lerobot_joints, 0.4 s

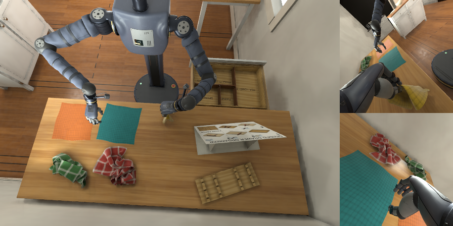R joints 84 61 -105 114 39 -57 76, 540 -267 217, 3 0 -100, 100 -6 3, 39, tips 15 20 125, 21 73 125, 4 74 125, -13 74 122, -28 76 109. L joints 43 36 -27 102 87 -98 -48, 481 167 302, 0 -3 -100, 5 100 -3, 0, tips 14 -37 125, 22 -50 126, 3 -51 127, -12 -47 122, -28 -49 109. Torso joints 744. Base. Camera 788 196 1202, -30 -1 -95, -7 100 1
{"right_j1.pos": 84.1, "right_j2.pos": 61.3, "right_j3.pos": -105.4, "right_j4.pos": 114.2, "right_j5.pos": 39.2, "right_j6.pos": -56.9, "right_j7.pos": 76.3, "right_grip.pos": 40, "right_thumb_x.pos": 15.4, "right_thumb_y.pos": 19.9, "right_thumb_z.pos": 124.5, "right_index_x.pos": 21.2, "right_index_y.pos": 72.9, "right_index_z.pos": 125.4, "right_middle_x.pos": 3.9, "right_middle_y.pos": 73.8, "right_middle_z.pos": 125.2, "right_ring_x.pos": -12.5, "right_ring_y.pos": 73.6, "right_ring_z.pos": 121.5, "right_little_x.pos": -27.8, "right_little_y.pos": 75.6, "right_little_z.pos": 109.3, "left_j1.pos": 42.8, "left_j2.pos": 36.4, "left_j3.pos": -26.9, "left_j4.pos": 101.6, "left_j5.pos": 87.1, "left_j6.pos": -97.7, "left_j7.pos": -47.7, "left_grip.pos": 0, "left_thumb_x.pos": 14.3, "left_thumb_y.pos": -36.5, "left_thumb_z.pos": 125.2, "left_index_x.pos": 21.6, "left_index_y.pos": -50.0, "left_index_z.pos": 125.6, "left_middle_x.pos": 3.5, "left_middle_y.pos": -51.4, "left_middle_z.pos": 126.6, "left_ring_x.pos": -12.4, "left_ring_y.pos": -46.8, "left_ring_z.pos": 121.9, "left_little_x.pos": -28.0, "left_little_y.pos": -48.5, "left_little_z.pos": 108.7, "t1.pos": 744.3, "forward.pos": 0.0, "left.pos": 0.0, "turn_left.pos": 0.0}

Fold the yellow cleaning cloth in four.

{"right_j1.pos": 84.1, "right_j2.pos": 61.4, "right_j3.pos": -105.4, "right_j4.pos": 114.1, "right_j5.pos": 39.2, "right_j6.pos": -56.8, "right_j7.pos": 76.3, "right_grip.pos": 40, "right_thumb_x.pos": 15.3, "right_thumb_y.pos": 20.1, "right_thumb_z.pos": 124.5, "right_index_x.pos": 21.2, "right_index_y.pos": 73.0, "right_index_z.pos": 125.4, "right_middle_x.pos": 3.9, "right_middle_y.pos": 73.4, "right_middle_z.pos": 124.4, "right_ring_x.pos": -12.7, "right_ring_y.pos": 73.5, "right_ring_z.pos": 121.5, "right_little_x.pos": -27.7, "right_little_y.pos": 75.4, "right_little_z.pos": 109.5, "left_j1.pos": 38.3, "left_j2.pos": 42.3, "left_j3.pos": -22.7, "left_j4.pos": 106.5, "left_j5.pos": 88.1, "left_j6.pos": -96.2, "left_j7.pos": -44.6, "left_grip.pos": 0, "left_thumb_x.pos": 16.6, "left_thumb_y.pos": -55.2, "left_thumb_z.pos": 118.6, "left_index_x.pos": 20.0, "left_index_y.pos": -39.7, "left_index_z.pos": 121.7, "left_middle_x.pos": 4.3, "left_middle_y.pos": -45.0, "left_middle_z.pos": 123.3, "left_ring_x.pos": -12.4, "left_ring_y.pos": -47.5, "left_ring_z.pos": 121.7, "left_little_x.pos": -27.9, "left_little_y.pos": -48.4, "left_little_z.pos": 108.7, "t1.pos": 744.3, "forward.pos": 0.0, "left.pos": 0.0, "turn_left.pos": 0.0}
